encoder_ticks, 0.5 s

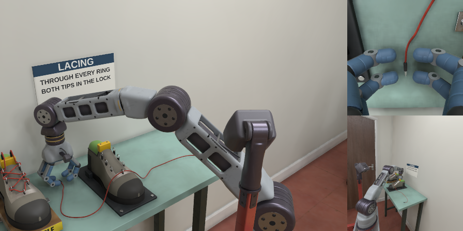R joints -44 43 62 1 77 -55, 809 475 11, -3 -1 -100, -14 99 0, 21, tips 19 -18 130, 18 18 131, -18 18 130, -18 -18 130. Torso joints 174. Base. Camera -189 696 697, 76 -51 -41, -55 -84 2
1551,2532,2756,2061,2923,1424,21,19,-18,130,18,18,131,-18,18,130,-18,-18,130,174,0,0,2048

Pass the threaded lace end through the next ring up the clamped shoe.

1543,2511,2793,2049,2894,1435,20,19,-18,130,18,19,131,-18,19,131,-18,-18,131,174,0,0,2048
